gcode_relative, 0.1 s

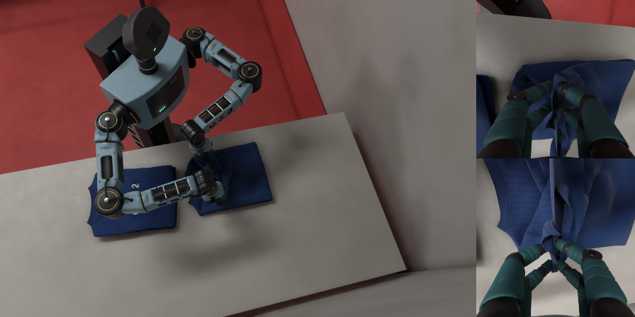R 482 -174 110, 12 13 -98, 64 75 18, 0, tips 18 -10 130, 19 6 131, -19 7 132, -19 -9 131. L 333 -54 110, 11 13 -99, 64 75 17, 0, tips 18 2 130, 19 -9 132, -19 -9 132, -19 7 133. Base. Camera 700 -439 1362, -18 33 -93, 81 58 5

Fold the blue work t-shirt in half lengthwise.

T1 G91 G1 X-1.8 Y-2.6 Z-4.7 A0.5 B-0.4 C0.0 S0.0
T2 G91 G1 X-2.1 Y-3.0 Z-4.1 A1.1 B-0.6 C-0.1 S0.0
